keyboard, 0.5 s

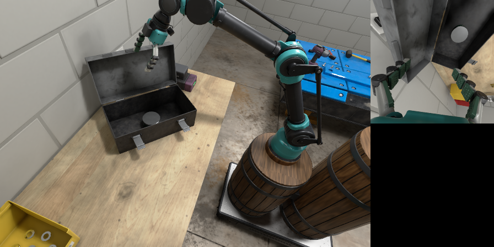R -141 485 742, -45 89 -3, 48 21 -85, 106. Camera 824, 6 76 64, 100 -8 0

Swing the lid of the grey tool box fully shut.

> a41 f20 w81 k1 q1 j5
